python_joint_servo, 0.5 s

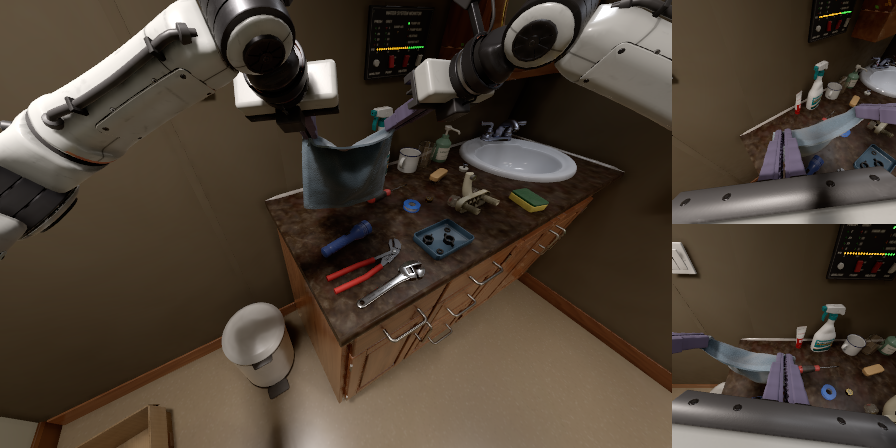R joints 101 43 -78 96 76 -62 37, 642 -118 1145, 70 37 -61, 40 -91 -9, 4. L joints 93 21 -65 101 49 -96 70, 601 53 1144, 78 -7 -62, -2 -100 10, 4. Torso joints 327. Base. Head 0 42. Camera 154 0 1302, 74 0 -67, 0 -100 0
right.servo_j([1.769, 0.747, -1.360, 1.674, 1.326, -1.077, 0.645])
right.gripper.move(0.004)
left.servo_j([1.631, 0.374, -1.138, 1.766, 0.853, -1.672, 1.219])
left.gripper.move(0.004)
torso.move(0.327)
base.move(0.000, 0.000, 0.000)
head.move(0.002, 0.733)

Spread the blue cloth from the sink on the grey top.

right.servo_j([1.802, 0.865, -1.344, 1.890, 1.288, -1.193, 0.826])
left.servo_j([1.639, 0.351, -1.126, 1.851, 0.888, -1.720, 1.254])
left.gripper.move(0.007)
